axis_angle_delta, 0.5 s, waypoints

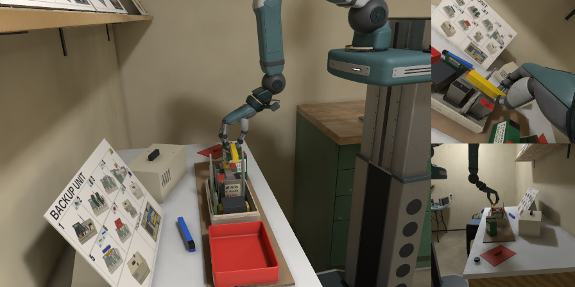R 502 -13 189, 13 5 -99, 98 -16 13, 11, tips 15 34 124, 21 60 125, 4 60 125. Camera 785 1007 587, -20 -92 -35, -97 23 -5

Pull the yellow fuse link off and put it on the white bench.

position: -0.9 -11.5 -0.2; rotation: 0.01 0.00 -1.00 14.5; gripper: 0.0; thumb: 0.1 1.6 -0.5; index: 0.0 -1.0 -0.3; middle: 0.1 -0.6 -0.2
